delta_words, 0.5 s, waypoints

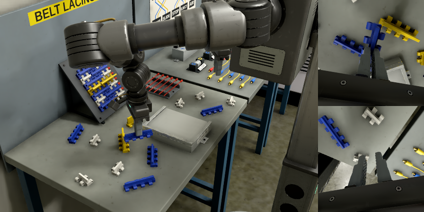R 243 682 1331, 0 100 0, -18 0 98, 19. L -71 724 972, 0 100 0, -33 -1 94, 5. Base. Camera 815, 0 54 84, 100 0 0

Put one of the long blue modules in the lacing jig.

R right 47 down 48 near 26 ccw 41 L right 148 down 5 away 50 ccw 30 close 5
